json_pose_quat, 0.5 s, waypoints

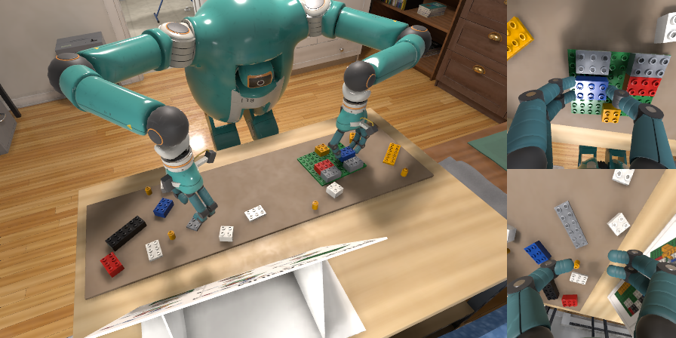R 533 -349 881, 1 1 -100, 92 39 1, 44, tips 0 -32 131, 12 29 130, -12 28 130. L 480 121 829, 2 2 -100, 5 -100 -2, 41, tips 0 29 145, 12 -29 146, -12 -29 147. Base. Camera 1004 -380 1436, -67 26 -70, 41 91 -5
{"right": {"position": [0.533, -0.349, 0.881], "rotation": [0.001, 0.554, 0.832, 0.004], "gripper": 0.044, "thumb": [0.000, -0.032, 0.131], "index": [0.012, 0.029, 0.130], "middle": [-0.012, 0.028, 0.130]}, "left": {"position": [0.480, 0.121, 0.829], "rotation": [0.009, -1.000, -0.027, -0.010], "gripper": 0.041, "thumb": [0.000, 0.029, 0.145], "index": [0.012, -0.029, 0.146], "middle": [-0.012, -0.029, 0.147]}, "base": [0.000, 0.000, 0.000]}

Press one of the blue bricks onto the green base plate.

{"right": {"position": [0.536, -0.457, 0.859], "rotation": [0.002, 0.687, 0.726, 0.000], "gripper": 0.039, "thumb": [0.000, -0.030, 0.129], "index": [0.012, 0.030, 0.130], "middle": [-0.012, 0.030, 0.130]}, "left": {"position": [0.479, 0.121, 0.828], "rotation": [0.007, -1.000, -0.027, -0.010], "gripper": 0.027, "thumb": [0.000, 0.001, 0.135], "index": [0.012, -0.007, 0.140], "middle": [-0.012, -0.006, 0.140]}}
